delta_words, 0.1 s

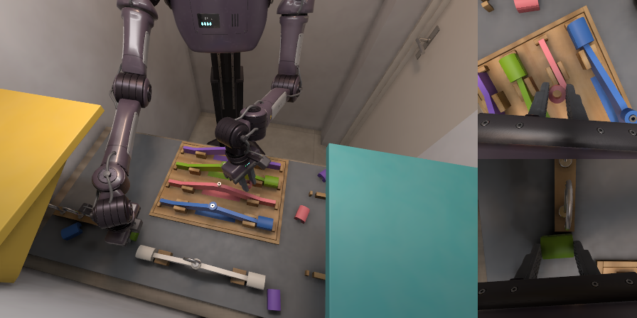R -344 690 176, -24 97 3, 13 0 99, 47. L 28 613 300, 23 95 -21, -69 1 -72, 24. Base. Camera 1595, 0 84 54, 100 1 0

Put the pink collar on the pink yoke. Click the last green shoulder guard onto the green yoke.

R down 1 tipaway 0 close 10 L left 50 up 13 away 3 cw 15 close 24 B500500500
